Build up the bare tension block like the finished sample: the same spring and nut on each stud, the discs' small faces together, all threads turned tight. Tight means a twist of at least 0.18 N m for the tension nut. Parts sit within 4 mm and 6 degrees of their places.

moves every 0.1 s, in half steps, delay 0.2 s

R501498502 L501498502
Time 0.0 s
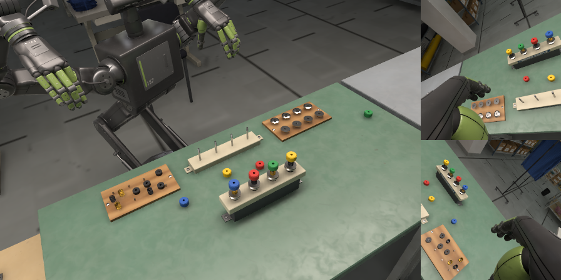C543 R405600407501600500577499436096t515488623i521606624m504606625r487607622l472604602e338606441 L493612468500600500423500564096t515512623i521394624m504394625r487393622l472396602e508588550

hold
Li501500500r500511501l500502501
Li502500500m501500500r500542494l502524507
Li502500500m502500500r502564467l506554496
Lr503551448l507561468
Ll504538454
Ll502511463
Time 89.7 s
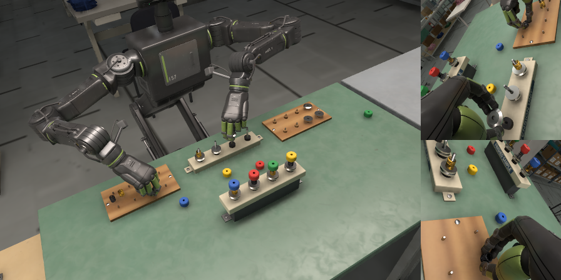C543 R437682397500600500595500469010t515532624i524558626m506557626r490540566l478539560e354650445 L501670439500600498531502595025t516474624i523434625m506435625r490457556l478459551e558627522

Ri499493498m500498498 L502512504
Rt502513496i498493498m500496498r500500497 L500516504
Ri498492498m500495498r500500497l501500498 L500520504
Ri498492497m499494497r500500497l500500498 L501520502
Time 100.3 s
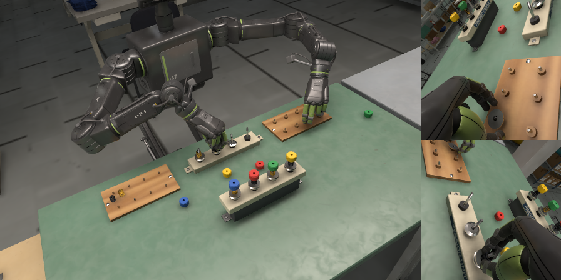C543 R487674432500600500595500469006t515536624i523557626m506557625r490543556l478542551e393653429 L570682467499600498532503595040t515481624i524427626m506426625r490460566l479462559e574641565

L498504501
hold
hold
Lt500495500i500505500m500505500
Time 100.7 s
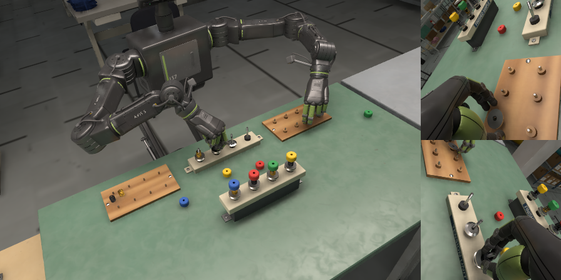C543 R487674432500600500595500469006t514536624i524557625m506557625r490543556l478542551e393653429 L570683467499600498532503595039t515480624i524427625m506426625r490460566l478461559e574641565

hold
Lt500495500i500505500
Lt500496500i500506500m500505500
Lt500496500
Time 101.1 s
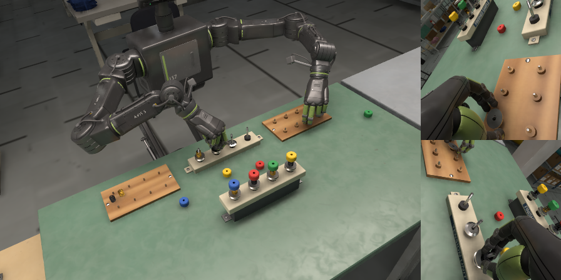C543 R487674432500600500595500469006t514536624i524557625m506557625r490543556l478542551e393653429 L570683467499600498532503595030t515476624i524431626m506431625r490460566l478461559e574641565

Lt500501500i500501500m500502500
Lt501493499i499503499m500502499r500500499
Lt501486497i499506498m500505498r500500497l501500497
Lt502481495i499509497m500507497
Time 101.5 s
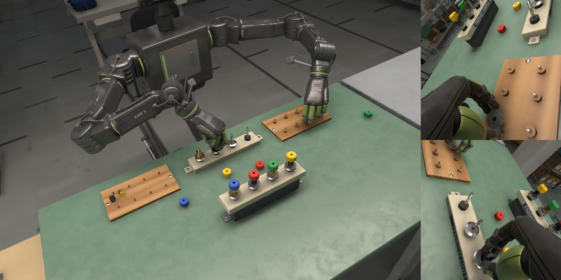C543 R487674432500600500595500469006t514536624i524557625m506557625r490543556l478542551e393653429 L570683467499600498532503595028t515476625i524433626m506433625r490460566l478461559e574641565

L498498501r500500497
Lt502481495i498510498m500509497r500500497l501500498
Ll500500498
Lr500500497l500500498
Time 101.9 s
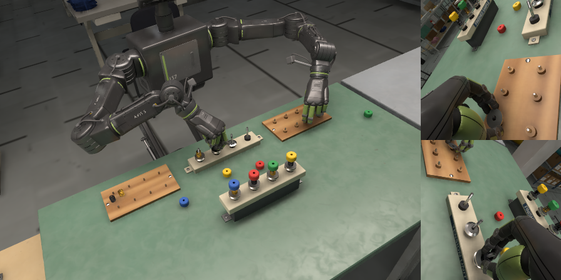C543 R487674432500600500595500469006t514536624i524557625m506557625r490543556l478542551e393653429 L570683467499600498532503595025t515473624i524434625m506433625r491460562l479461556e574641565

Rt503512496i498490496m500496498 Li499510497r500500497l500500498
Rt501504499i499497499m500499500 L498494501
R496498502500502500500t500499500i500501500m500501500 L498488501m499509497r499499497l500499498
R496492502t500497500i500503500m500503500 L498468501
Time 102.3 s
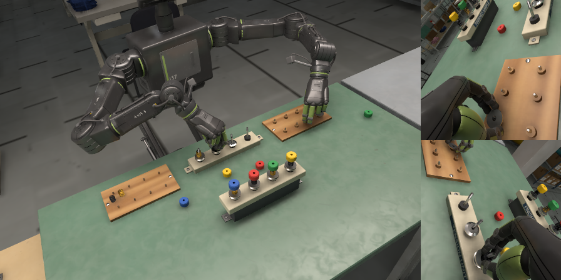C543 R487674432500600500595500469006t514536624i524557625m506557625r490543556l478542551e393653429 L570682467499600498532503595024t515473624i524435626m507433625r491460559l479461554e574641565

R498482501t500495500i500504500m500505500 L498448501t501486496i498509498m499508498l500499498
R498460501t501492500i500509499m500509500r500500503l500498504 L488422497t501488496i499507498m500506498r500499499l500499499
R493444499r500499504l500499503 L472412491t501489496m500504499l500499499
R473440488500502500500t501496500i500505500m500504500r500498507l501498506 L443434479t502487496r500498499l500499499e496470476
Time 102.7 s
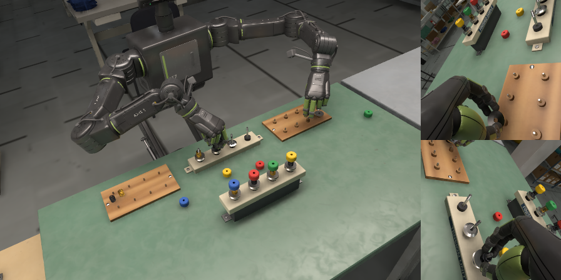C543 R487670432500600500595500468017t514530624i524563625m506563625r490542557l478541552e394651428 L569672466499600498532503595017t515469624i524438625m506437624r490459557l478459552e574638564

R448448475500506500500t500499500i500501500r500499504l501499504 L414466468t502484495m500505498e494474467
R425472463500510500500r500501503l500500503 L400484461i498506498e492480458
R412496460500512500500i500499500r500500502l500500502 L397488460t502483494i498508498m500506498e491482454
R410508459500512500500r500500502 L400492461
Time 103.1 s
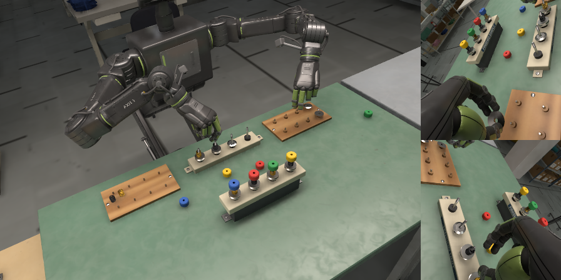C543 R477660427500600500593500465025t515527624i524567625m506567625r490541563l478539557e387647429 L553663460499600498532503595017t515469624i524438625m506437624r490457556l478458551e573632556

R411508461500512500500 L402490460
R412510460501514502500r500499501l501500501 L403492462498498501500
R412508460500514500500r500499501 L401492463
R412506460500512500500 L401492465e469474435
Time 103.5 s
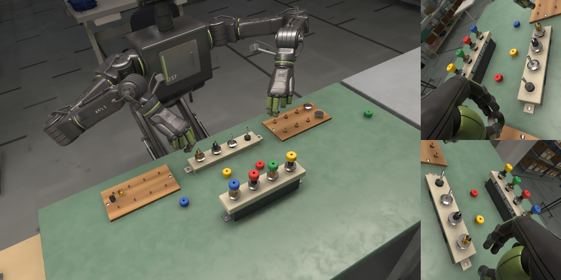C543 R458662418500600500590500456025t515527624i524567625m506567625r490541565l478539559e368647436 L532661451499600498531502595017t514469624i524438625m506437624r490457556l478458551e569629544

R412506460498512501500r500500501 L403490464
R412508460498514501500 L410490465
R412508460500514500500 L419494470
R412508460501512502500 L440496478
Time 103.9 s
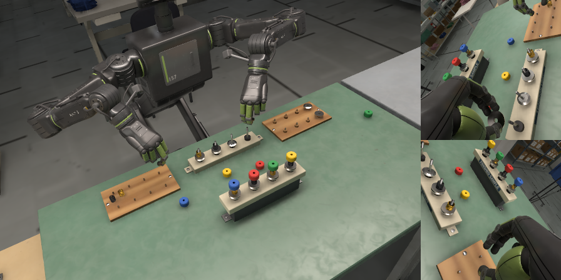C543 R439664409500600500585500447025t515527624i524567625m506567625r490540566l479539559e353646445 L511660443499600498531502595017t514469624i524438625m506437624r490457556l478458551e562624529

R415508461501512502500 L462498488
R424516466498514501500 L482500495
R435526472498514501500 L493502499
R458530484500512500500 L496500502
